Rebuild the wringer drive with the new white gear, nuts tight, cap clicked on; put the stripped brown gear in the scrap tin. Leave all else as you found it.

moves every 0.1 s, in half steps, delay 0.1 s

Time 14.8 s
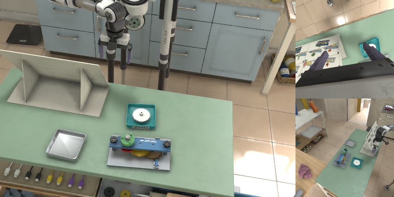C546 R477742535500600500597500478110e412701594

hold
R500494500
R500482500e500482500
R500464500e500464500
R500450500e500452500
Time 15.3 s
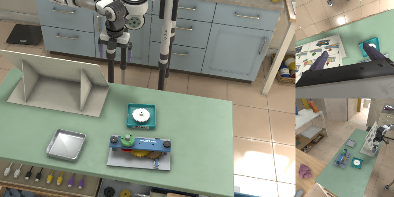C546 R477740535500600500597500478110e412700594

R500446500e500452500
R500448500e500452500
R500452500e500452500
R500456500e500454500
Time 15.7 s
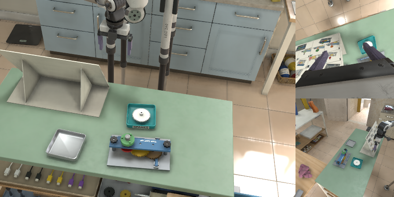C546 R477729535500600500597500478110e412690594

R500468500e497458501
R500484500
hold
hold
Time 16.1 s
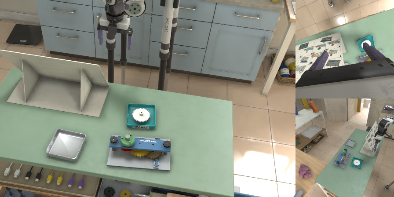C546 R477724535501600500597500478110e412682594

hold
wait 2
B501502500
B502506500
B503512500
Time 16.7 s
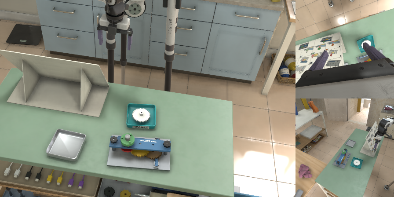C546 R477724535501600500597500478110e412683594

B504517500
B505522500
B506526500
B507530500
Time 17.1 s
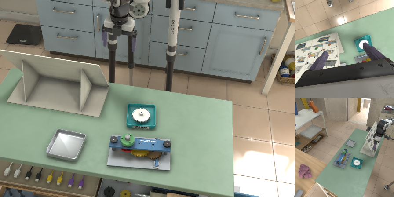C546 R483724532501600500597500478110e418683591

B509534501
B510537501
B510540500
B511542500
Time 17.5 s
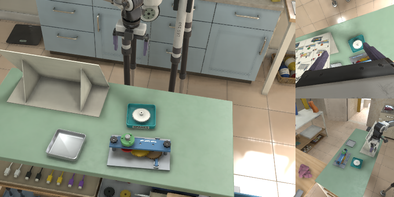C546 R495724526501600500598500478110e430683585

B511544500
B512546501
B512547500
B512548500
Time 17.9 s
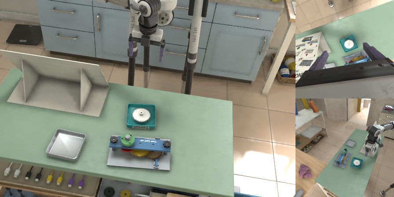C546 R511724517501600500598500478110e446683577

B512547500
B511547501
B511545501
B511544500
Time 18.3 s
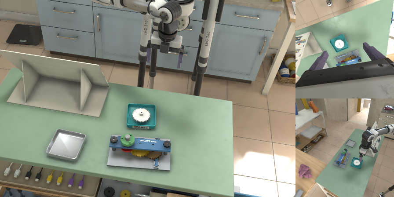C546 R529724509500600500598500478110e464683568

B511541500
B510539500
B509535501
B508532500
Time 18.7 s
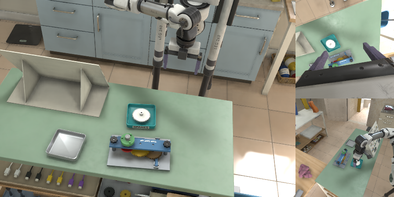C546 R545724501500600500598500478110e479683560

B507528500
B506524500
B505519501
B503514500
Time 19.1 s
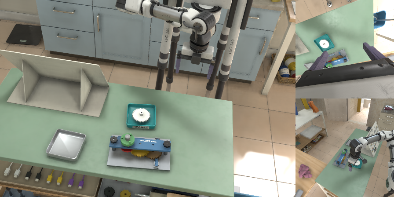C546 R556724495500600500598500478110e490683555

B502509500
hold
hold
hold
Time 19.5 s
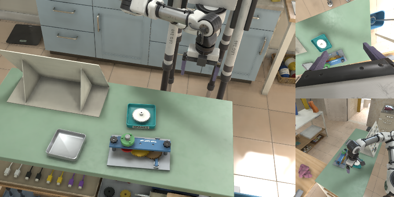C546 R560724494500600500598500478110e494683553

hold
hold
R481504489500486500460
R458508476499472502460
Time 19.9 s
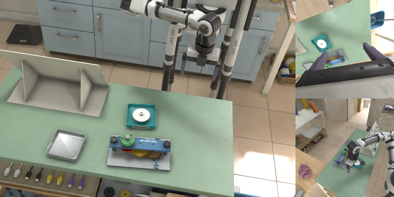C546 R559724494500600500598500478110e494683553

R430514458500452500460e483546497
R413518446500440500460e489530507
R401520439500432500460e494512515
R398520440499430502468e497506510
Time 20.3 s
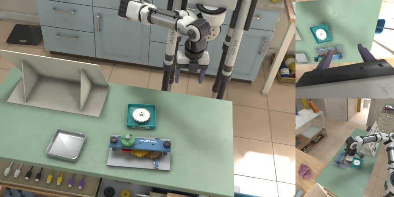C546 R548726486501600500600499507072e491690553

R397518439499428502500e498502503
R397520439499428502500e499502497
R397518439498428503500e499512486
R399518438498428503500e499524474
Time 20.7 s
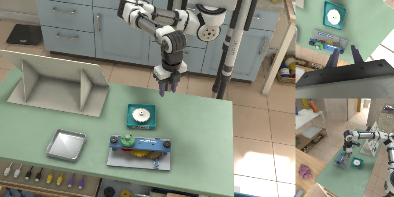C546 R528731474501600501585499553040e491691554

R399520438499428502500e504508472
R398520437499430502500e507502467
R397516439499430502500e508510458
R401520439499430502500e508522449
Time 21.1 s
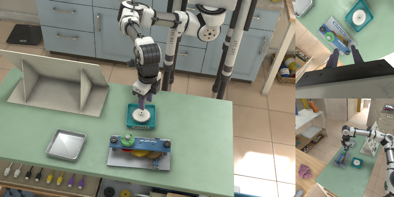C546 R508735462501600501549499587040e492693548

R417532448499440502500e508524458
R438540460499454502500
R464534478499474502500
R485520489
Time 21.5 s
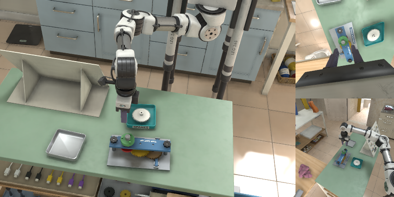C546 R491741451501600501510499599040e493698539

R497512498
R500508500
R500506500
hold
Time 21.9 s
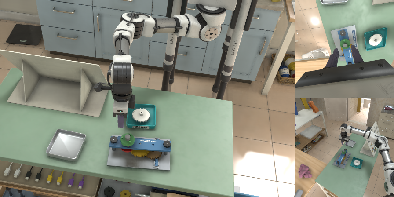C546 R489744450500600501505499600040e493700539

R500502500
hold
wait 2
R514524496
R526552494
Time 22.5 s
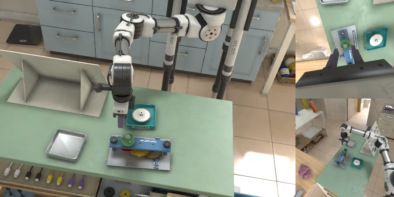C546 R489745450500600500506500600040e493701539

R529574493e495532502
R524574495
R515552497
R507528499
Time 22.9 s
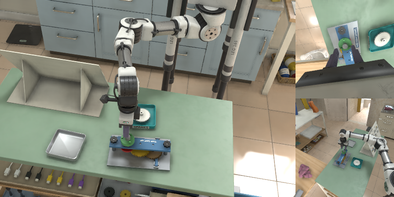C546 R495759449500600501506499600040e492706539

R500508500
hold
hold
R500520500
R500536500
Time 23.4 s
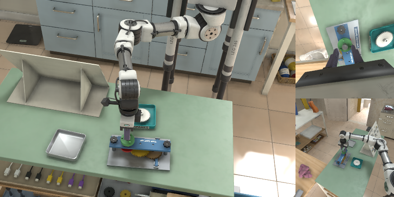C546 R495761449500600500506500600040e492709539

R500536500
R500518500
hold
hold
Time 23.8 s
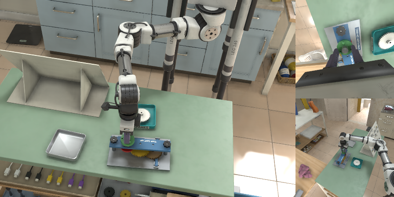C546 R495766449500600500506500600040e491712539

hold
R500500500500502500460
hold
R500500500500500500500
hold
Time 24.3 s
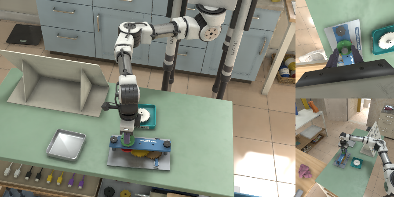C546 R495766449500600500507500600040e491712539

hold
hold
hold
hold
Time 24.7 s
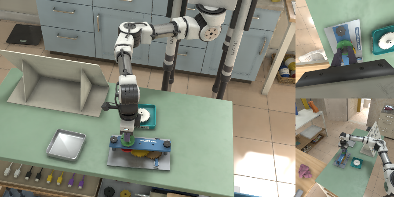C546 R495766449500600500506500600019e491712539

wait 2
R500484500
R500470500
R500470500e502478501
R502488501
hold
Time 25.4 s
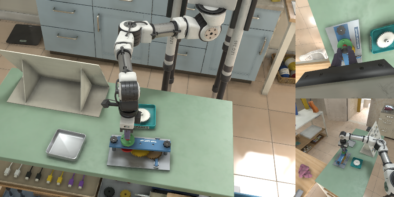C546 R495762449500600500506500600019e491710539

hold
hold
R494496515500488500500
R488494533500476500500
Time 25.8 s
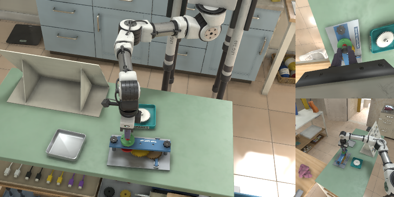C546 R495762449500600500506500600019e491709539

R480504555500458500500
R473520572501444498500
R472544578503440499500e482522577
R474562575503444499500e485528574
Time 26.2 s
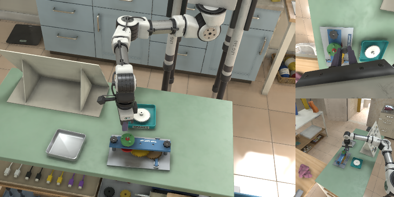C546 R491764461501600500474500597019e488711549

R475572569502446501500e489534572
R474572566500448500500e492536567
R481572554500458500500
R487568539501472498500
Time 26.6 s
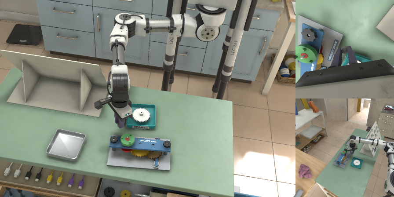C546 R486778474500600500441500581019e486717563

R494554519500484500500
R496538507500494500500
R498520499
R498510499500500500515
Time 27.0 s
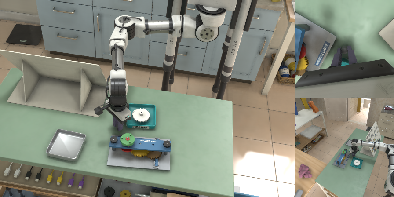C546 R485788478501600500434500575019e486723568

R500504500
hold
hold
hold
hold
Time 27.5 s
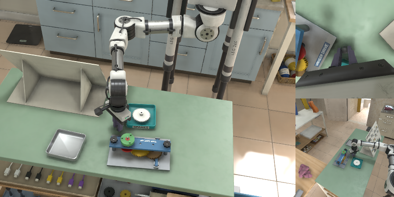C546 R485788478500600500433500575019e486724568

hold
hold
hold
hold
R500484500
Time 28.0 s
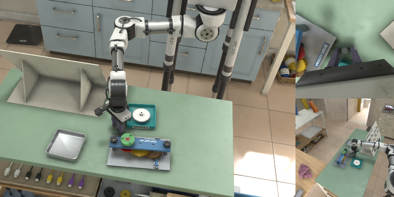C546 R485789478501600500433500575034e486724568

R501466498500502500538
R504440489500510500500e499464486
R509424475500518500500e499456474
R516412461500528500500e502450460
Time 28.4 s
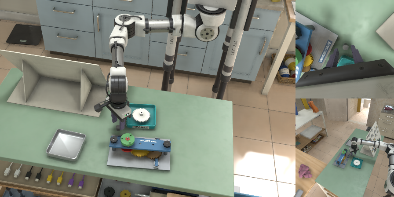C546 R485780477500600500437500577047e486721567

R521416450500538500500
R525424436500550500500
R527440424500560500500
R532458412500566500500e519474414
